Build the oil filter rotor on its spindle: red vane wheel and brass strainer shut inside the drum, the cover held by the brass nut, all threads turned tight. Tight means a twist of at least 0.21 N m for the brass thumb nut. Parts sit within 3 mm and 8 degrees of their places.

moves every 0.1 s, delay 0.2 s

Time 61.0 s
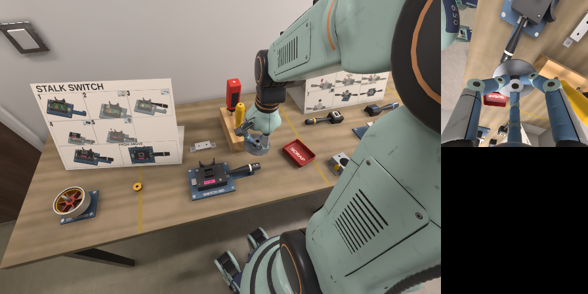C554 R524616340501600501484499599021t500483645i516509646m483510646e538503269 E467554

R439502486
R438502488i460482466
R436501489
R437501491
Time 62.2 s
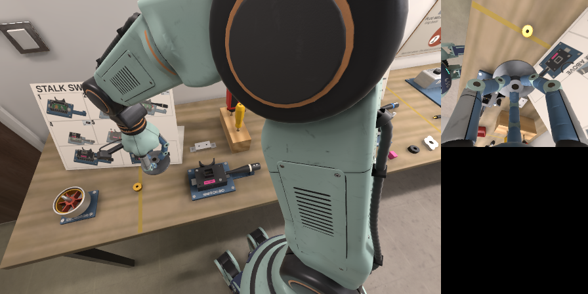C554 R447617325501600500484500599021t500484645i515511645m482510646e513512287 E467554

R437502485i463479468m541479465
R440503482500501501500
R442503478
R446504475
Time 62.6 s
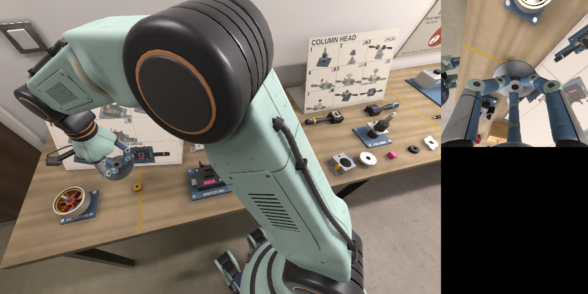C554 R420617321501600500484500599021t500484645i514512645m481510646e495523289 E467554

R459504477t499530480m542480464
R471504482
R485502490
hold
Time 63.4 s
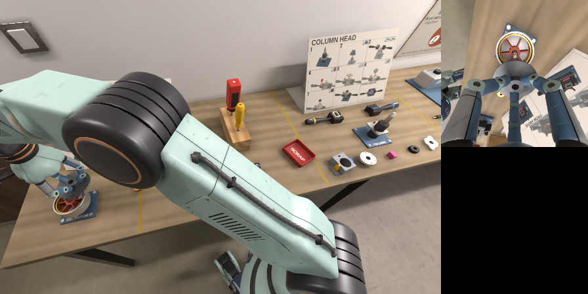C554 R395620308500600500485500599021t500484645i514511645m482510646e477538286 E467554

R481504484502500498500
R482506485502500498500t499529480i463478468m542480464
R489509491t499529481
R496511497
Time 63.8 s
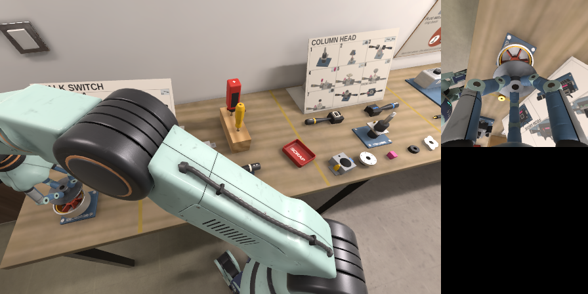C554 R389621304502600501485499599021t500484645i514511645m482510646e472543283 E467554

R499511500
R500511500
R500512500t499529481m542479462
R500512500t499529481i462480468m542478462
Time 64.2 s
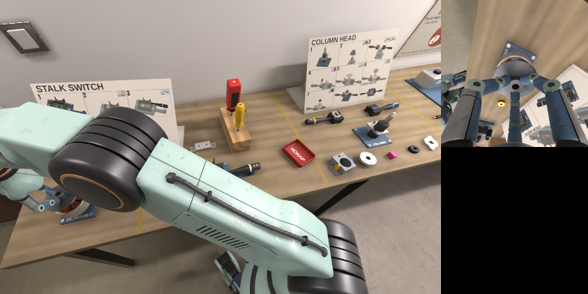C554 R386625301503600502485498599021t500484645i515510646m483512646e469548282 E467554

R500511500t499528482
R499510500t499528482m541479464
R499507500t499528482
Rt499528482
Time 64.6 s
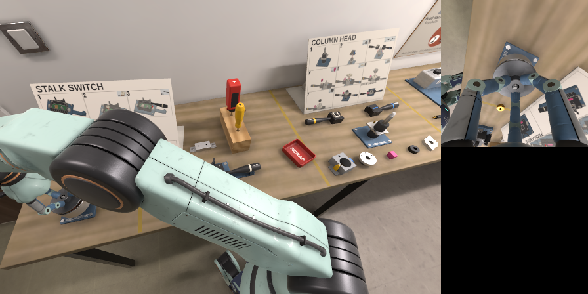C554 R386630301503600502485498599021t500484645i516510646m483512646e468549282 E467554

Rt499528482m541478464
Rt499528482
Rt499522487i469485478m534482475
Rt500508497i488494495m513493494
Rt500499500i501500500m499500500
Rt500497500i502501500m498502500
Rt500495500i504502500m497503500
Rt500491500i508504500m495503499
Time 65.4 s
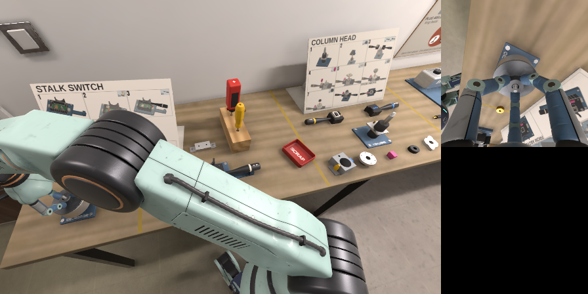C554 R386631301502600502485498599023t500483645i516511646m481512647e468549283 E467554

Rt500491501i510505501m494503500
Rt500491501i510505501m495501500
Rt500493501i508504501m498500500
R500501500t500494501i506502501m500499500
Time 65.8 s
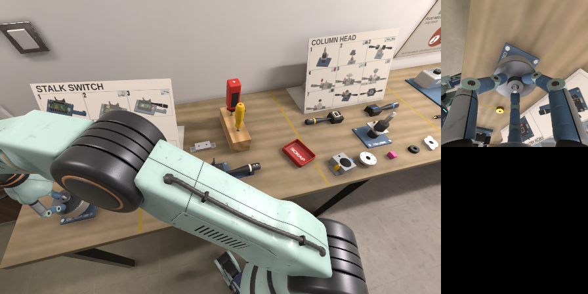C554 R386632301502600502485498599035t500475645i521513645m477515646e468549283 E467554

R500499500t500502500i498498500m504497499
R500490500t500511497i486492496m513492495
R500480500t500521492i474485488m524486488
R500476500t500522490i472484484m526485485
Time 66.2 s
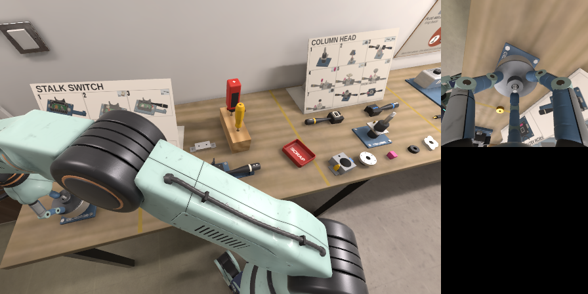C554 R386631301502600502485498599044t500470646i527515646m475515646e468549283 E467554

R500478500t500491503i509505504m490506504
R500487499
Rt500483507
R500500500
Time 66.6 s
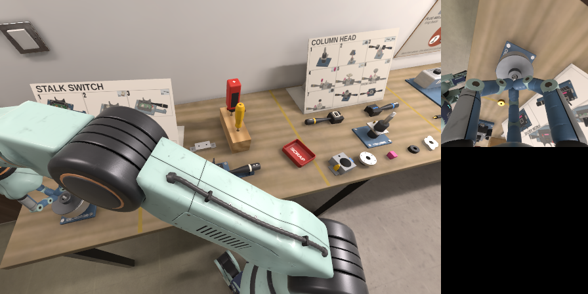C554 R386622301502600502485498599001t500488639i507503638m493502638e469547282 E467554

Rt500499500m497502501
hold
R502499501500499500500
R511497504500491503500t500499500
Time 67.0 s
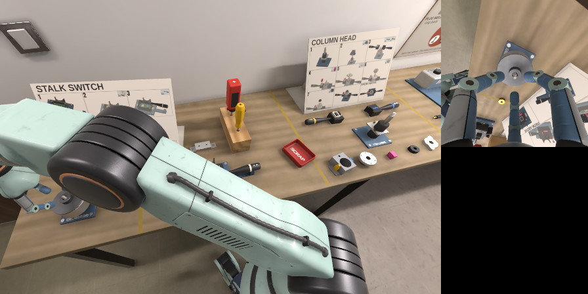C554 R386621301503600502485498599040t500472647i524513646m476514646e469547282 E467554

R522494508501482509500
R531493511503474516500
R535495512504469521500
R535498511508465521500
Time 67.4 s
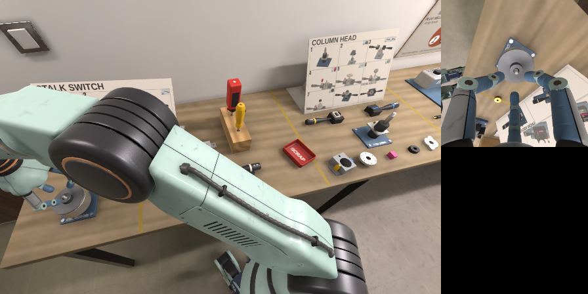C554 R391620303496600503472496596040t500472646i524514647m476514646e476538283 E467554

R533500511512463518500
R532502511516461510500
R531503512518460503500
R529505511518460497500
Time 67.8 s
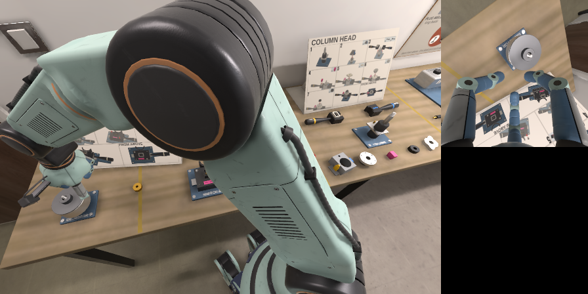C554 R404618308465594504434472570041t500471646i524514647m476514646e499518284 E467554

R529507511517459493500
R528510511514460487500
R525512511510462481500
R523518511506462477500
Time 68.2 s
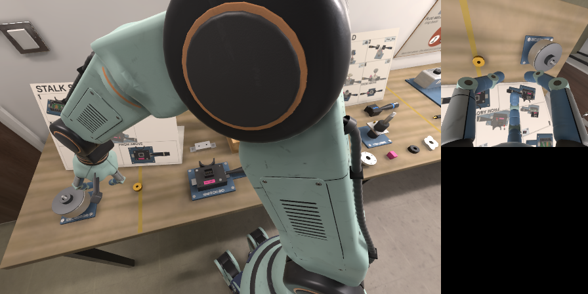C554 R417620313463593507408462511041t500471646i524514647m476514646e508513284 E467554

R519524510503464476500
R514527507500469481500
R507526504498478489500
R503517502499488494500
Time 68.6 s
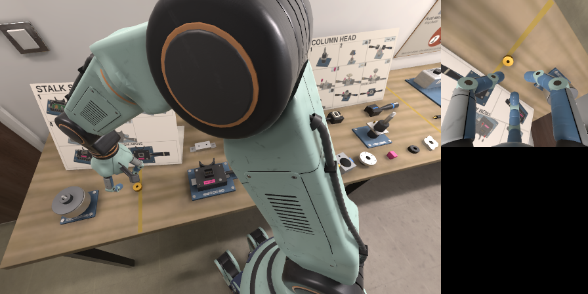C554 R428628318489599502411492456041t500471646i524514647m476514646e502518288 E467554

R501506500500496498500
hold
hold
R498514501
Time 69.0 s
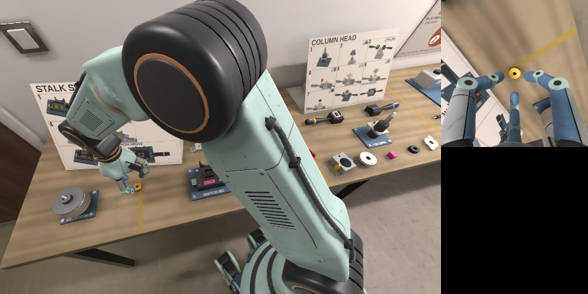C554 R430635318500600499422500438041t500471646i524514647m476514646e496523290 E467554

R497527501
R497531501
R499525500
R500514499
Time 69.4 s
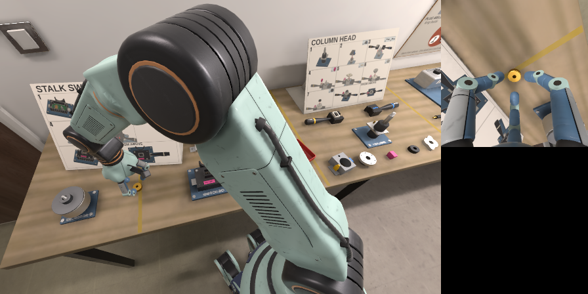C554 R429641319500600499422499438041t500471646i524514647m476514646e493525292 E467554

R500505499
Ri500501500
hold
Rt500504500i496499500m504498500
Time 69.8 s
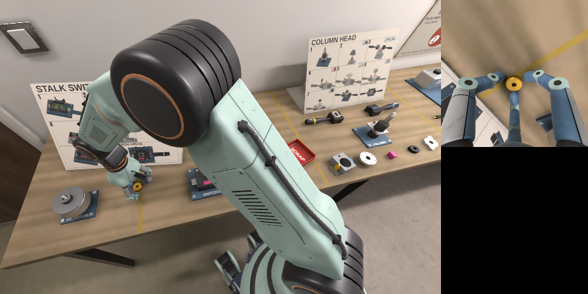C554 R429648319499600500422499438040t500471646i524513646m476514646e490528293 E467554

hold
hold
Rt500504500i496498500m504498500
Rt500504500
Rt500504500i497498500m504498500
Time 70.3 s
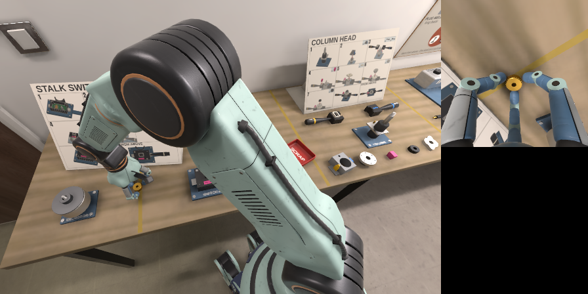C554 R429648319499600500422499438034t500475646i521513646m479512646e491528293 E467554

Rt500504500i497498500m504498500
Rt500504500i497498500
Rt500499500i497498500m499500500
Rt500502499i498499499m503498499
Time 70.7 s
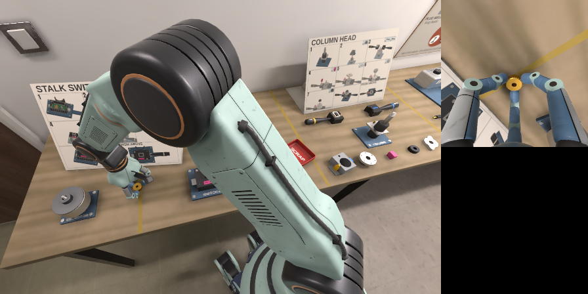C554 R429648319500600500422500438026t500479647i518510647m482511647e491528293 E467554

R500502500t500507497i492495496m509494496
Rt500513495i486492493m515491493
R500499500t500513495i485491492m516491492
R499489499
R496476499500498500500
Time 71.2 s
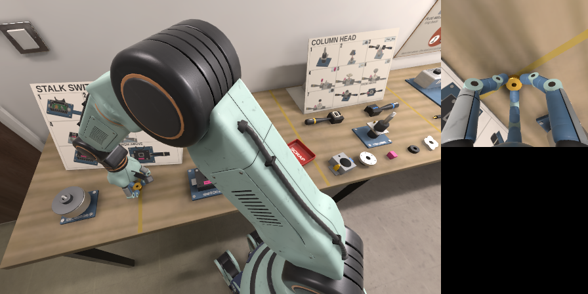C554 R429648319500600500422500438023t500480646i516510646m483510646e491528293 E467554

R488464499500486500500
R480459499500473500500
R475464497500464500500
R471469495500459500500
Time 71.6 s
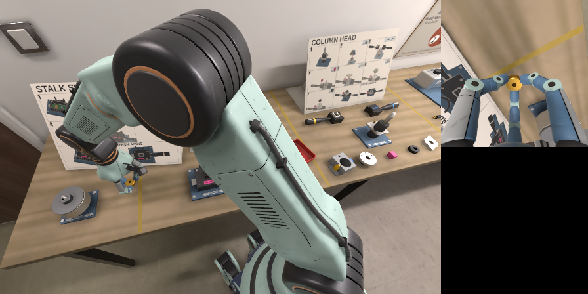C554 R425636318500600500431499427023t500480646i516510646m483510646e493525291 E467554

R470475493500456499500
R471480492500456500500
R471483490500456500500
R471485487500456500500
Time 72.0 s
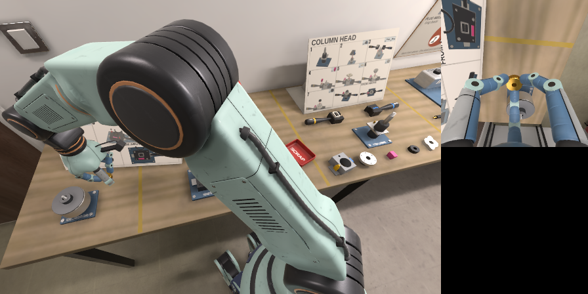C554 R413624316500600500487500401023t500480646i516510646m483510646e490527289 E467554

R471488483500457500500
R471490479500457500500
R471493473500456501500
R473497471499459501500
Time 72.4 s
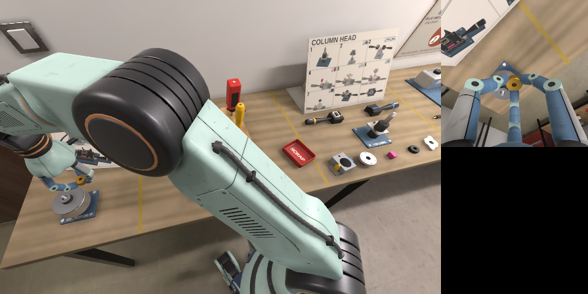C554 R401617309501600500551500414023t500480646i516510646m483510646e483532286 E467554

R475503481499469500500
R478508495500479500500
R487507501500489501500
hold
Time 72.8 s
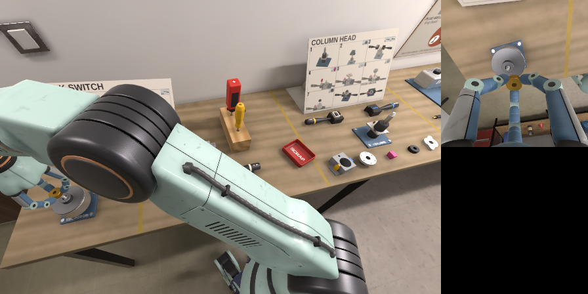C554 R389617300501600500587499451023t500480646i516510646m483510646e474540282 E467554

hold
hold
hold
R499500501
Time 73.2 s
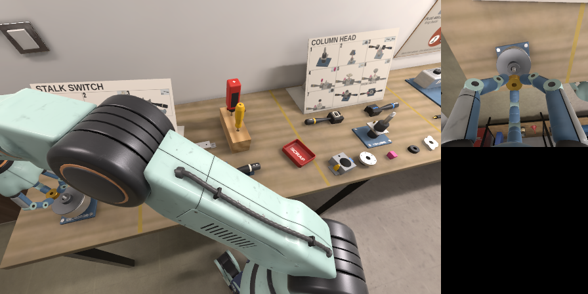C554 R387618300500600500590500457023t500480646i516510646m483510646e472543282 E467554

hold
R499500500
hold
hold
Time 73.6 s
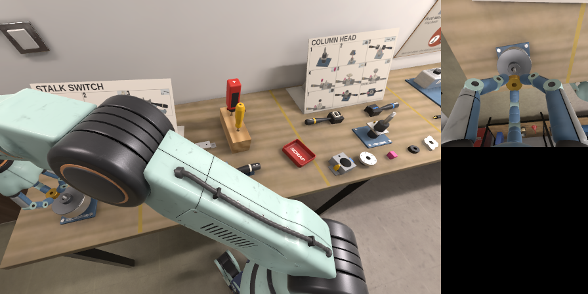C554 R387618301500600500590500457023t500480646i516510646m483510646e472543282 E467554

hold
R500509503
R500517506
R500517505
R500512502
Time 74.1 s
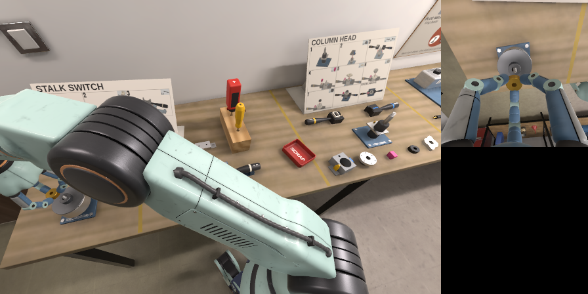C554 R387620301499600500590500457023t500480646i516510646m483510646e471544283 E467554

R500510501
R500509500
R500505500
R500501500
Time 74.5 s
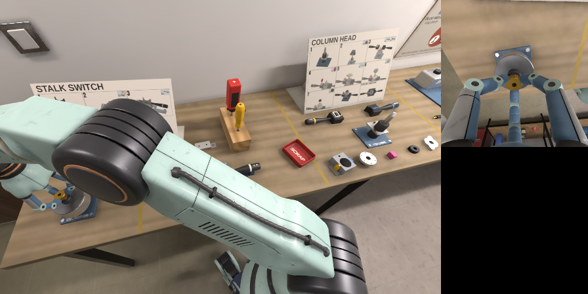C554 R387626302500600500590500456023t500480646i516510646m483510646e470546284 E467554

hold
hold
R500501500500522500500
R500501500500543500500
R500501500500551500500
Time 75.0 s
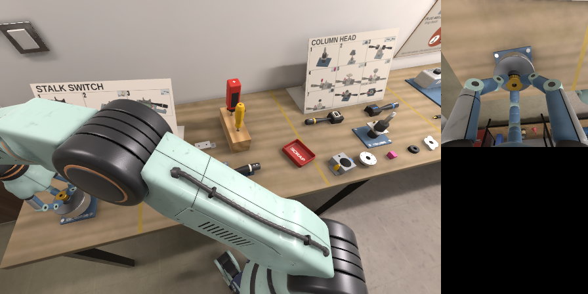C554 R387627302499600500590500456023t500481646i516510646m483510646e470546284 E467554

R500501499500553500500
R500501499500553500500
R500501499500552500500
R500501499500553500500
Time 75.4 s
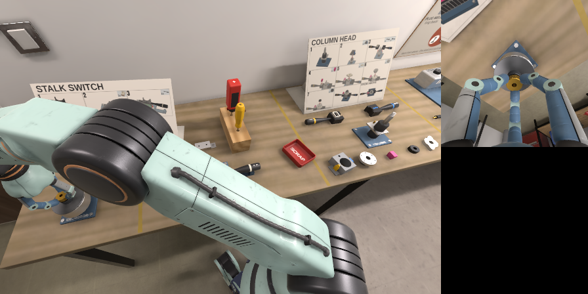C554 R387627302499600500541500409023t500480646i517509646m484510646e471545283 E467554

R500501499500553500500
R499501499500551500500
R499501499500552500500
R499501499499552500500
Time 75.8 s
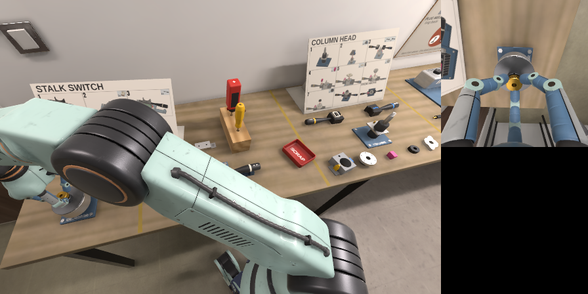C554 R387627302499600500465500406023t500480646i516509646m484510646e471545283 E467554

R499501500499552500500
R499501500500553500500
R499501499500552500500t500513494i486493493m514490492
R499501499500552500500
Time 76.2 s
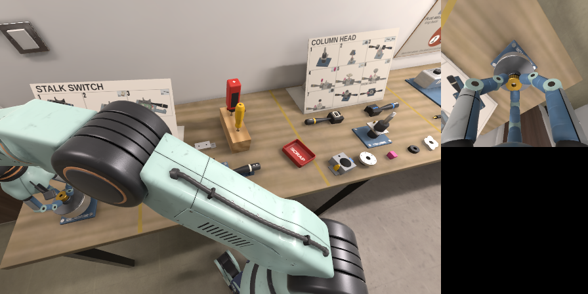C554 R387627302500600500409500458023t500480646i517509646m484510646e470546283 E467554

R499501500500552500500
R499501500500551501500
R499501500500553501500
R499501500500552500500m514489492
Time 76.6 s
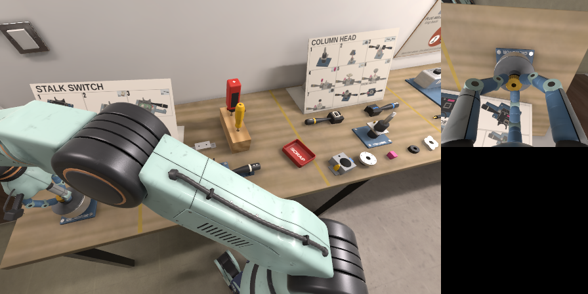C555 R387627302501600500406501533023t500480646i516509646m484510646e470547283 E467554

R499501500500552500500
R499501500500552500500
R499501500500553500500
R499501500500552500500
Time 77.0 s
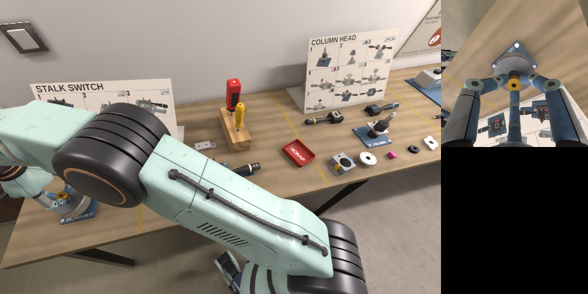C554 R386627302501600500456500590023t500480646i516509645m483510646e470547283 E467554

R500501500500552501500
R500501500500552501500
R499501500500551500500
R499501500500552500500
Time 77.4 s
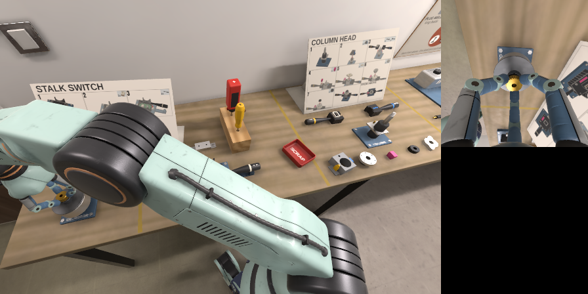C554 R387627302500600499533501594023t500480646i516509646m483510646e470547284 E467554

R500501500501552500500
R500501500501552500500
R500501500500548500500
R500501500500531500500
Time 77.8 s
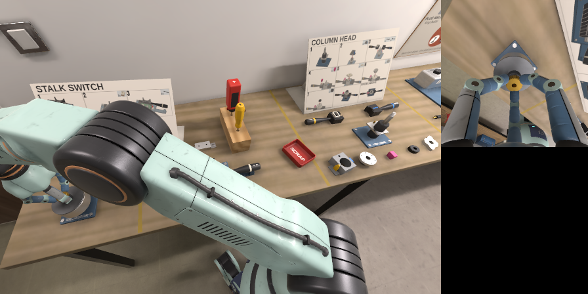C554 R387627302500600499590501544023t500480646i516510646m483510646e470546284 E467554

R499501500500511500500
hold
hold
R500501500500498500500t500506497i493496497m508494496
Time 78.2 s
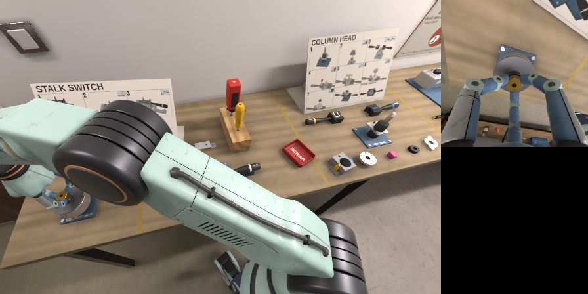C554 R387627302500600499600500500023t500481646i516510646m483510646e470546284 E467554

R500501500500497500500t500499500i500499500m501500500
R499501500500496500500t500498500i502501500m498501500
R499501500500492500500t500496500i504502500m497502500
R500501500500474500500t500494500i506503500m495503500
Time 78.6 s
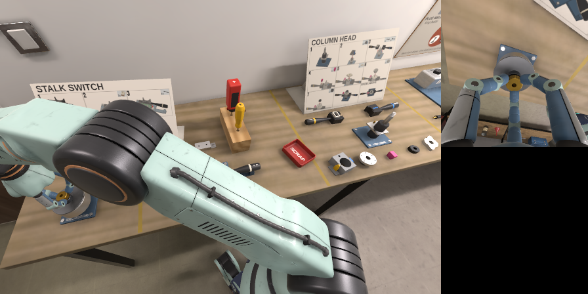C554 R387627302500600499600500501024t500480646i516510646m482510646e470546284 E467554

R500500500500455500500i506503500m495503500
R500500499500446500500
R500500499500445500500
R500500500500444500500
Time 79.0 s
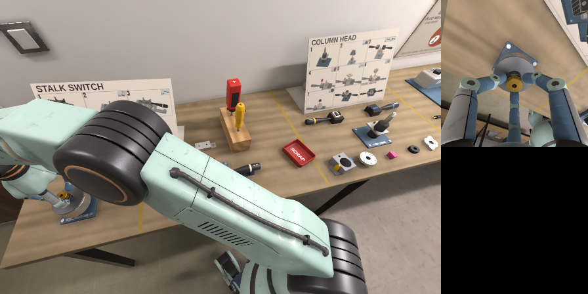C554 R387627302500600499593501538035t500474646i522513646m478513646e470546284 E467554

R500500500500444500500
R500500500500444500500
R500500500500445500500
R500500500500445500500t500499501i500500501
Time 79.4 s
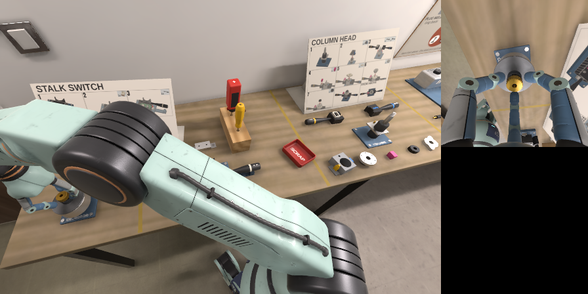C554 R387627302500600500534500594039t500473646i524514646m476514646e470546283 E467554

R500500500500445500500
R500500500500444500500
R500500500500445500500
R500500500500445500500
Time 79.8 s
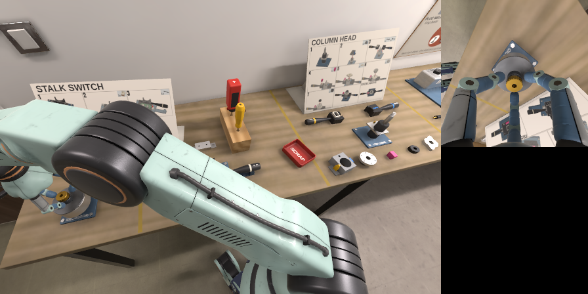C554 R387627302500600500454500589040t500472647i524514647m476514646e470546283 E467554

R500500500500444499500
R500500500500443499500
R500500500500444500500
R500500500500445500500
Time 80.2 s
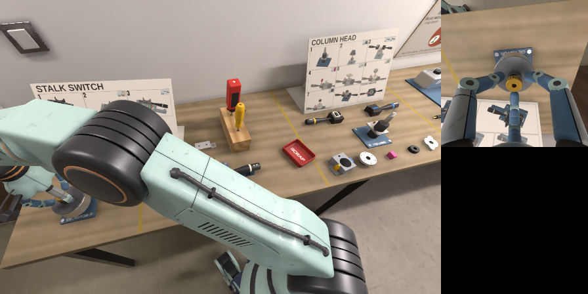C554 R387627302500600500404500527040t500472647i524514647m476514646e470546283 E467554

R500500500500445500500
R500500500500444500500
R500500500500444499500
R500500500500444499500
